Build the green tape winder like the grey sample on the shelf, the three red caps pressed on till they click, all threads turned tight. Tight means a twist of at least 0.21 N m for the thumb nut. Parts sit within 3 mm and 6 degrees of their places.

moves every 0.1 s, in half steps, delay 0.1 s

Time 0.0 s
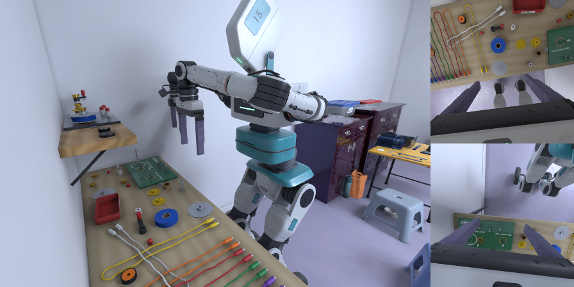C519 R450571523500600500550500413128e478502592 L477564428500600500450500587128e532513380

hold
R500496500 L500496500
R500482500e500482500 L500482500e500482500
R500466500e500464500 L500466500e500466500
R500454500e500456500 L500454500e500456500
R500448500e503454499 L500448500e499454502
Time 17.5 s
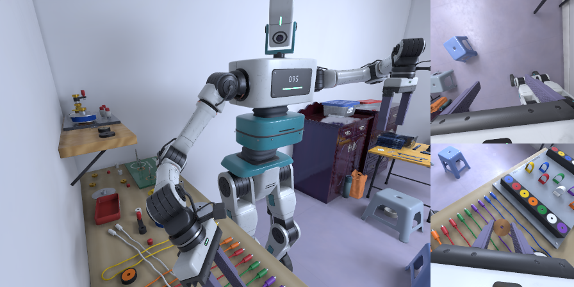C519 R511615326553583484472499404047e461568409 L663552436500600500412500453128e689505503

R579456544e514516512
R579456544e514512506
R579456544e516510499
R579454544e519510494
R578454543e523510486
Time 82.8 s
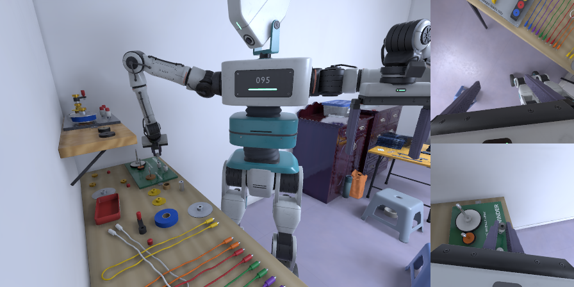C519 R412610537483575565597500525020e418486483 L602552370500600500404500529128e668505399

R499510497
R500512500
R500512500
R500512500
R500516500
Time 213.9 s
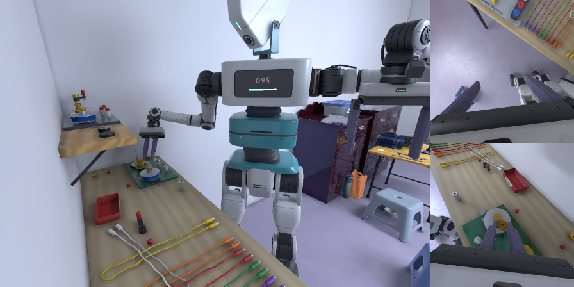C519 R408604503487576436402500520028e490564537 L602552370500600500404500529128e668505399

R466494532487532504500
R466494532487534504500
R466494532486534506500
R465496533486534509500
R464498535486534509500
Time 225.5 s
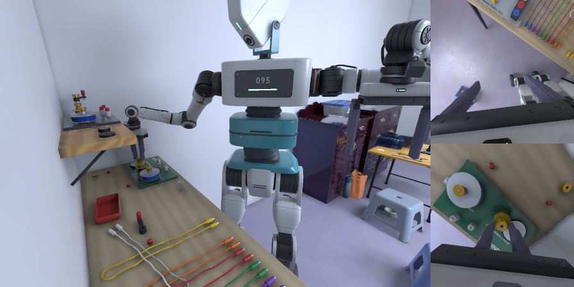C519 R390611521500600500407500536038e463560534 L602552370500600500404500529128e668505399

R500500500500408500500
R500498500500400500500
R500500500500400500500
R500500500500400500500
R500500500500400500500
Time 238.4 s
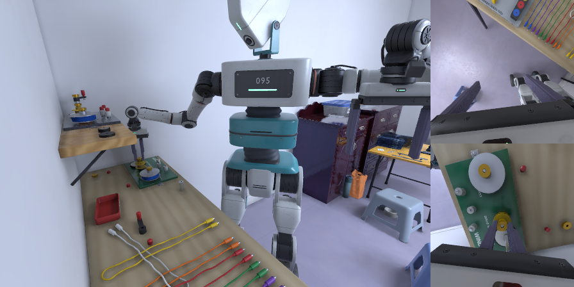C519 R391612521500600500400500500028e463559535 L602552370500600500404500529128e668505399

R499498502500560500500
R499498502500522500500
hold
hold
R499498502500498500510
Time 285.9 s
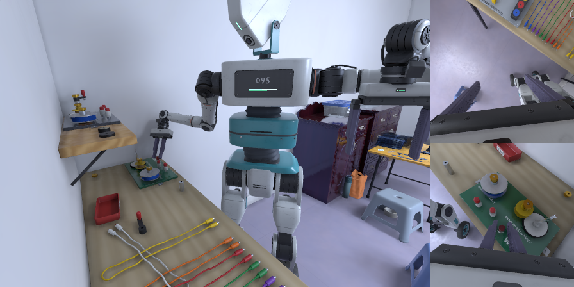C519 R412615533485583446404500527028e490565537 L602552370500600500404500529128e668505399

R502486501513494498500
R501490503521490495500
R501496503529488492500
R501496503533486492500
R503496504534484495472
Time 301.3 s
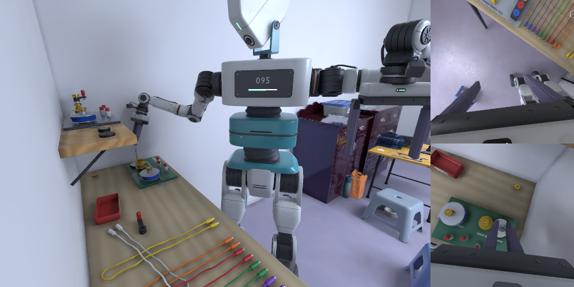C519 R380593533471591472430500571020e471553543 L602552370500600500404500529128e668505399

R500508500
R500508500
hold
hold
hold
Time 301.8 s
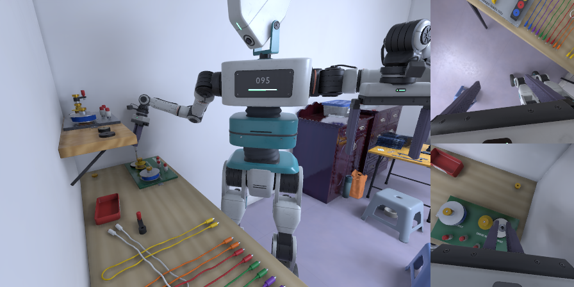C519 R381595533471591472430500571020e472554543 L602552370500600500404500529128e668505399

R500506500
R500514500
R500518500
R500514500
R500508500
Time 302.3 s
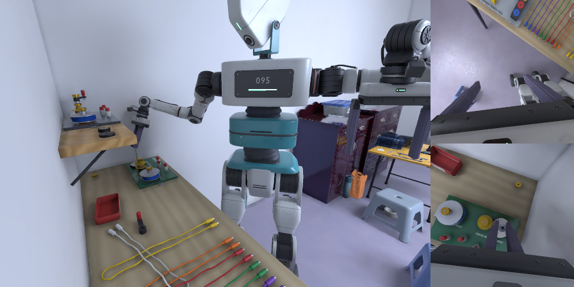C519 R380598533471591472430500571020e472555542 L602552370500600500404500529128e668505399

hold
hold
R499500502
R499496502
hold
hold
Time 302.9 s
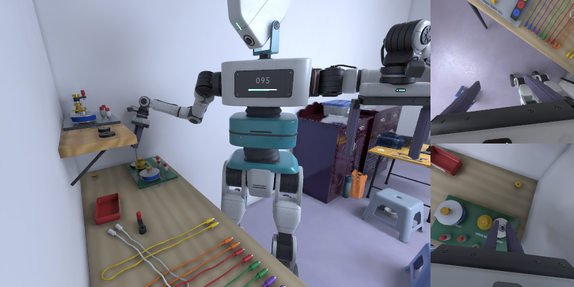C519 R380597533471591472430500571020e472555542 L602552370500600500404500529128e668505399

R500500500
R500504500
R500506500
R500506500
hold
hold
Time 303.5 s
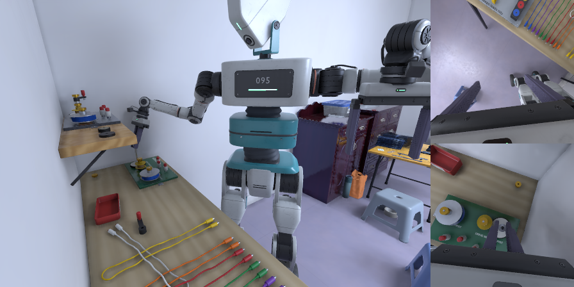C519 R380598533471591472430500571020e472555542 L602552370500600500404500529128e668505399

hold
R500518500
R500538500
R500554500
R500560500
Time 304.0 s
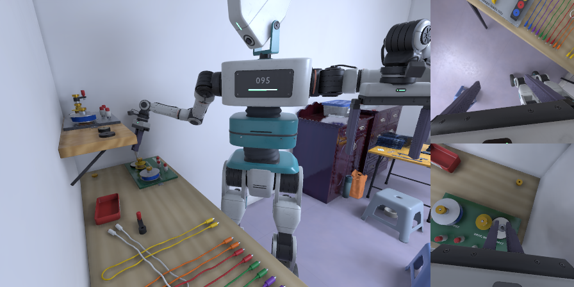C519 R380606533471591472430500571020e473557540 L602552370500600500404500529128e668505399

R500548500
R500530500500500500512
R501514498
R500504500
hold
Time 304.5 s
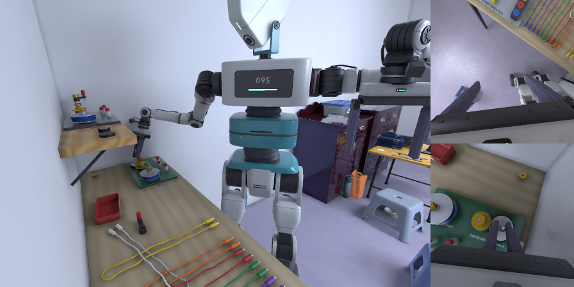C519 R380613533471591471430500571020e473560538 L602552370500600500404500529128e668505399

hold
R500500500
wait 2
R500482500
R497458496500500500509
R492432485499496502500
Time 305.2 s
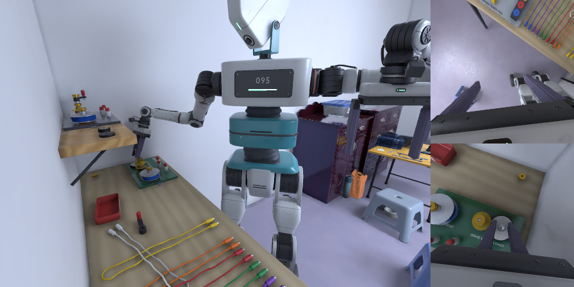C519 R380609533471591471430500571032e473559539 L602552370500600500404500529128e668505399

R489418469496490503500
R486424445495484504500
R486440418493480505500
R494462402490478506500
R503478394489476508500e494514486
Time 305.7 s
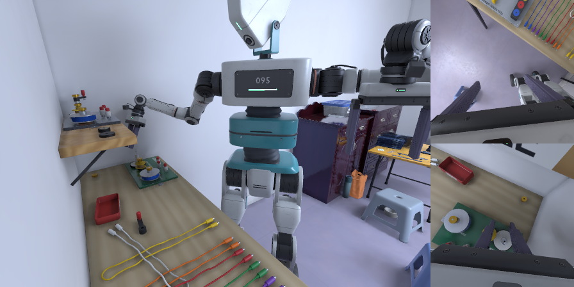C519 R377591516472588462420500560041e467556539 L602552370500600500404500529128e668505399

R514490390486476509500
R523498390484476510500
R528504393482478509500
R535506394483478507500
R542510398483478507500
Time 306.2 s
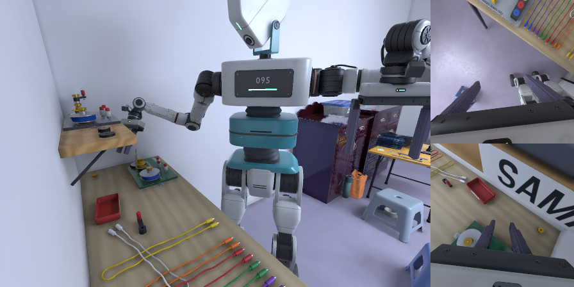C519 R384591486475580445409500541041e470565533 L602552370500600500404500529128e668505399

R545510400481478506500
R549512401481478506500
R552512403481478506500
R556514405480478503500
R558514406480478503500
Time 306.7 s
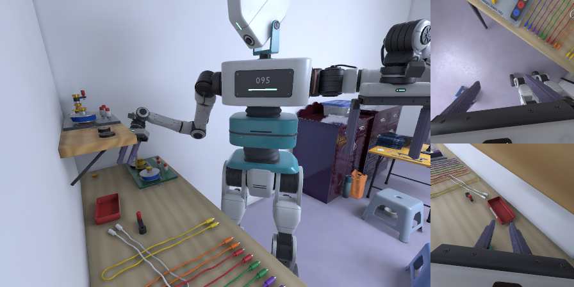C519 R398594459484568428402500521041e477574524 L602552370500600500404500529128e668505399

R560514407483478502500
R562516411483478502500
R563516413484478501500
R565518414485476499500
R563520413488476501500
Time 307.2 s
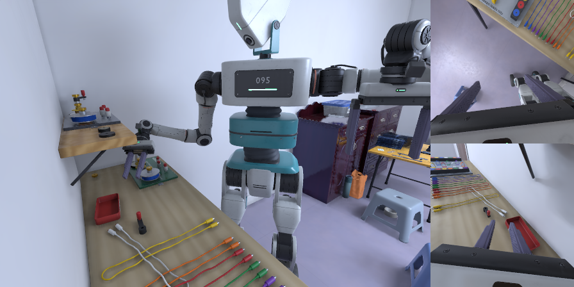C519 R413598436498556417400500503041e483579516 L602552370500600500404500529128e668505399

R563524413491476500500
R562526415496472500500
R559530418500470500500
R550536422506470501500
R537540429514470503500
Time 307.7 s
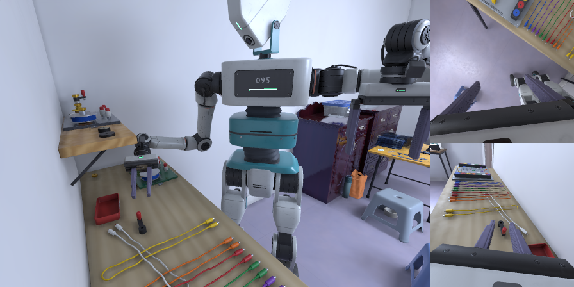C519 R431607410522553418403499474041e479584505 L602552370500600500404500529128e668505399

R521540441521472507500
R508540455524476510500
R495536470524480510500
R488532480522484509500
R488526489516490508500
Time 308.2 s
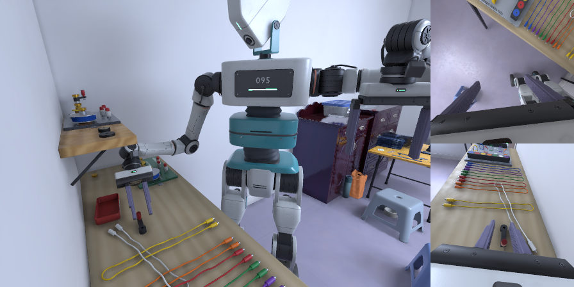C519 R433617399533571438412500453041e462581494 L602552370500600500404500529128e668505399

R491520495508494506500
R496512500504496505500
hold
R500500500500500500500
hold
R501502498
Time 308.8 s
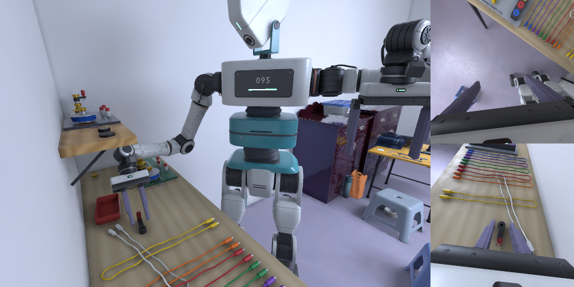C519 R431620398533574442413500450041e460581492 L602552370500600500404500529128e668505399

R506514489500502500500
R509526482500504500500
R507528486
R504522493500502500500
R501514498
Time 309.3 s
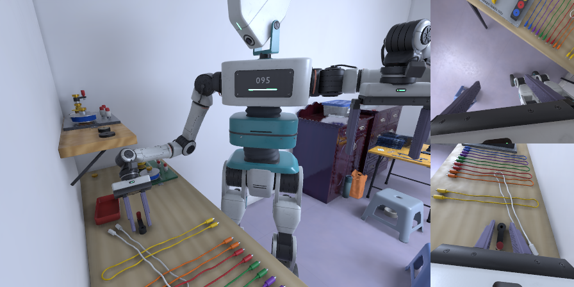C519 R433626395532574441412500452041e462582490 L602552370500600500404500529128e668505399

hold
hold
R502500501500500500475
hold
R500500500
hold
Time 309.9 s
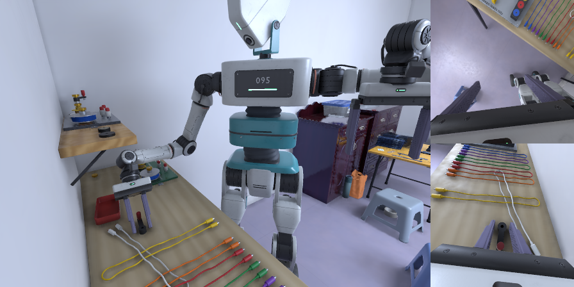C519 R433626395532574441412500452040e462582490 L602552370500600500404500529128e668505399

hold
hold
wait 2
R497486505498504499500
R492472516498508499500
R480470544498516499500
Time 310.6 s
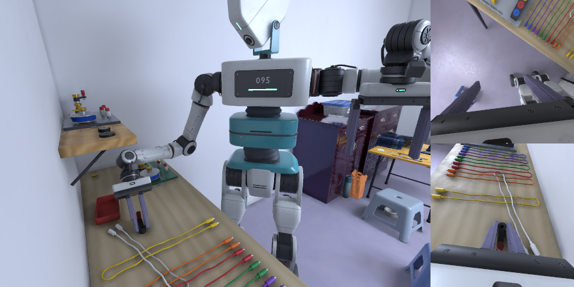C519 R433624396531574440411500454024e463582492 L602552370500600500404500529128e668505399

R465476572498526499500
R458484589498532499500
R456486597498534499500
R455488600501534498500
R456488601501532498500
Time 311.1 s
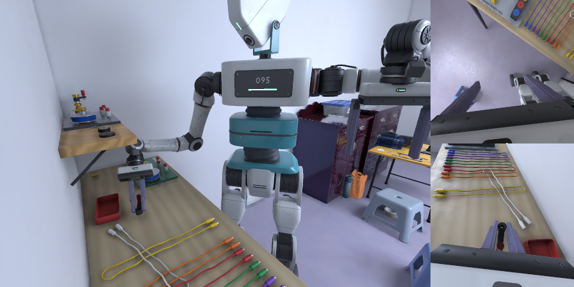C519 R424619415516573433403500476024e471581506 L602552370500600500404500529128e668505399

R456486601500532500500
R456486601500532500500
R456486601500534500500
R458484602500534500500
R458482602502532501500
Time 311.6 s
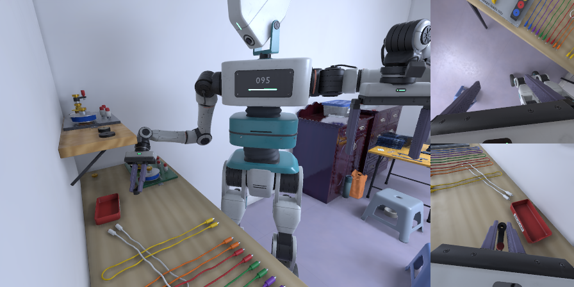C519 R410614446493573432401500511024e485577520 L602552370500600500404500529128e668505399

R458480602502532501500
R460478603500534500500
R462476604500534500500
R462476604503532499500
R462476604503532499500
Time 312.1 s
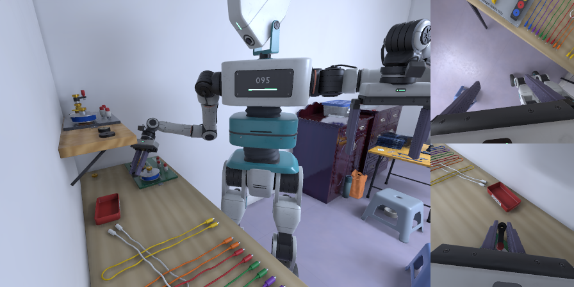C519 R399608475472573438409500541024e492573527 L602552370500600500404500529128e668505399

R462476604500532500500
R463474605500532500500
R465472606503532499500
R465472606503534499500
R465472606502534501500
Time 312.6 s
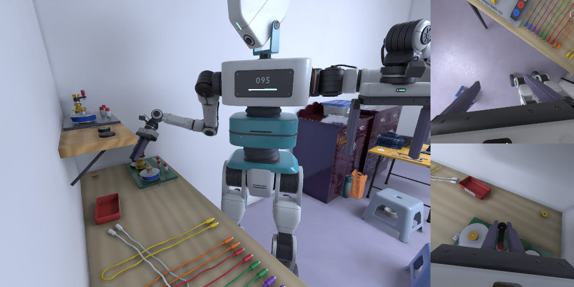C519 R389601504455574450426501567024e492569533 L602552370500600500404500529128e668505399

R465474606500532500500
R469480599500530500500
R474486588502528501500
R483498563503522499500
R490508537503514499500
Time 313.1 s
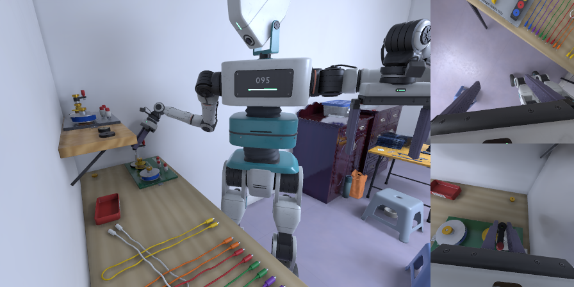C519 R382595529444574463445501584024e490565536 L602552370500600500404500529128e668505399

R494510515
R498504504500502500500
hold
hold
R501504498
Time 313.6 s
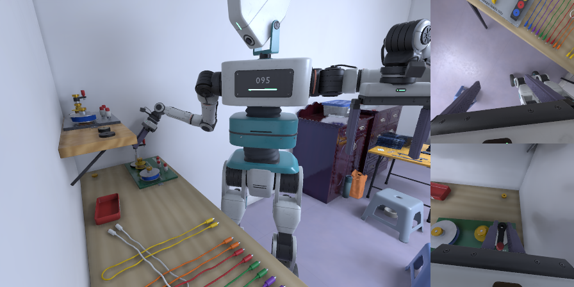C519 R380597534442575467451500587024e490565536 L602552370500600500404500529128e668505399

R501510498
R500512500
R500510500
hold
hold
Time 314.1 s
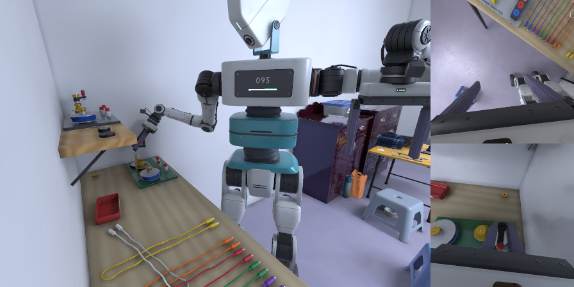C519 R380599534442575467451500587024e490566536 L602552370500600500404500529128e668505399

hold
R500508500
R502516501
R502518501
R500514500
R500508500
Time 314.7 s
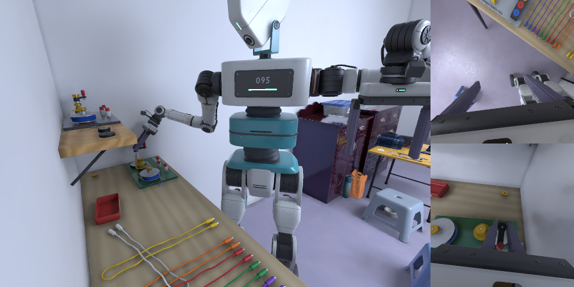C519 R380602534442574467451500587024e490567535 L602552370500600500404500529128e668505399

hold
R500500500
hold
R500500500
R500508500
R500514500
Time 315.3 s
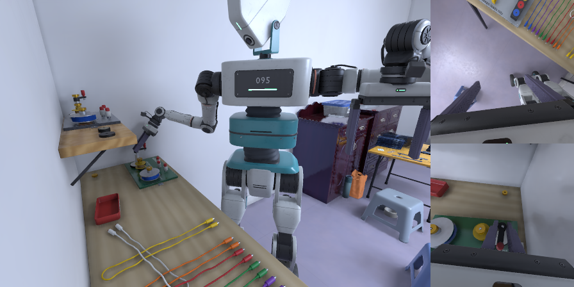C519 R380603534442575467451500587024e490567534 L602552370500600500404500529128e668505399

R500516500
R500514500500500500512
hold
hold
hold
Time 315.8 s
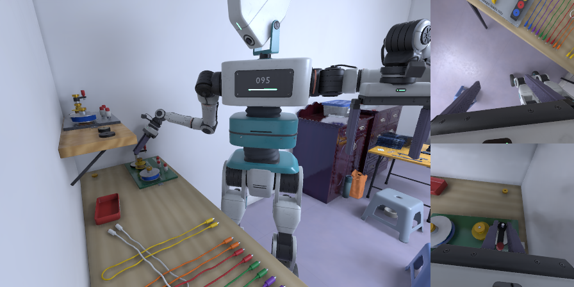C519 R380606534442574467451500587024e490568534 L602552370500600500404500529128e668505399

hold
hold
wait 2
R503484504500504500500
R510470507500508500500
R525466517500518500500
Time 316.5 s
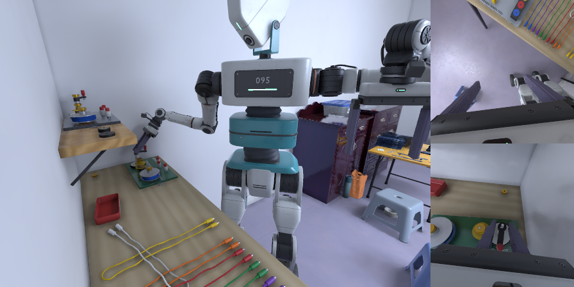C519 R381604534441574468453500588036e491568534 L602552370500600500404500529128e668505399

R536468526500526500496
R542474524500528500500
R539484520500524500500
R528502512500516500500
R513514505500508500500
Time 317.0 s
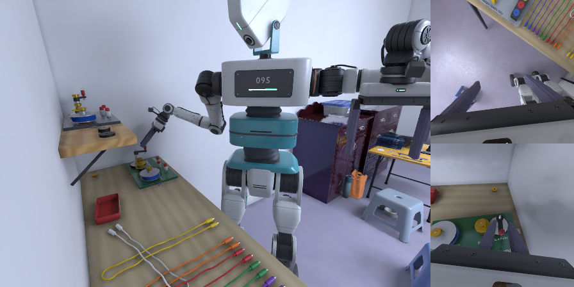C519 R391598540436575483474500597032e503569531 L602552370500600500404500529128e668505399

R504512500
hold
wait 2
R499502502500500500481
R498502504
R492498512
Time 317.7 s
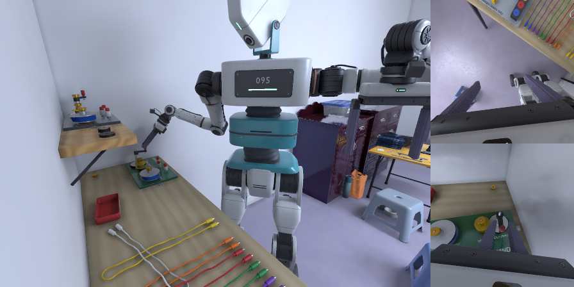C519 R392599540435574484476500597030e504570530 L602552370500600500404500529128e668505399

R484496521
R478498525500500500495
R472500524
R469500520
R468500515
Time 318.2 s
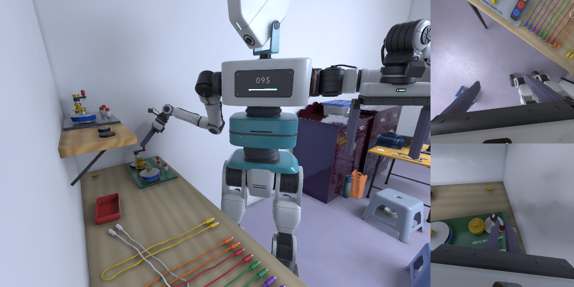C519 R387599545436574483475501597015e499568533 L602552370500600500404500529128e668505399

R465500511
R463500506
R464500499
R465500493
R470502489
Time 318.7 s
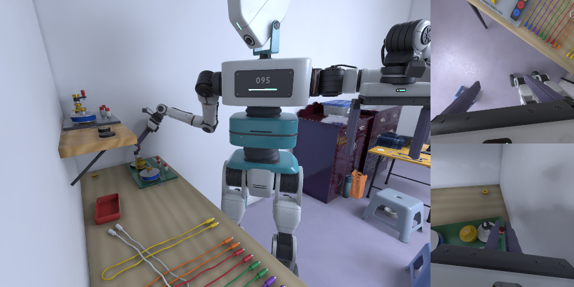C519 R378599547436575483475500597015e490567535 L602552370500600500404500529128e668505399

R473502486499500502517
R485502490
R497502494500500500500
hold
hold
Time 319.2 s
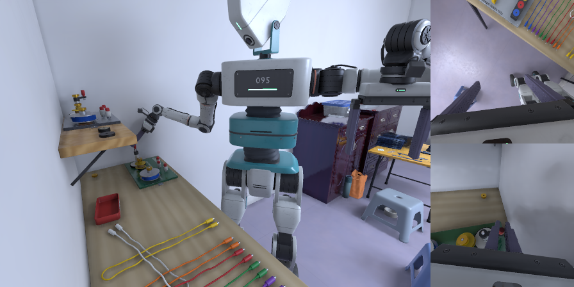C519 R372599545435574484475500597030e486567534 L602552370500600500404500529128e668505399

hold
hold
hold
R502492501499500502500
R505484503499500506500
R511490506497500514500
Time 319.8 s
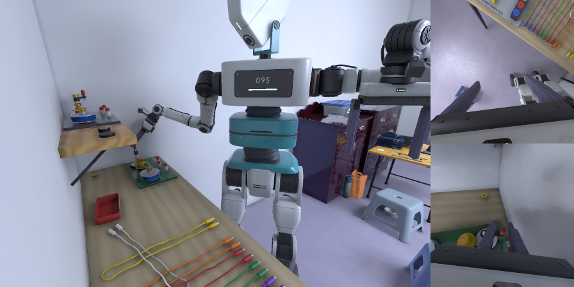C519 R373597545433573483475500597032e487567534 L602552370500600500404500529128e668505399

R512502506495500518500
R509510505494500515500
R503512504497500510500
R502510501
hold
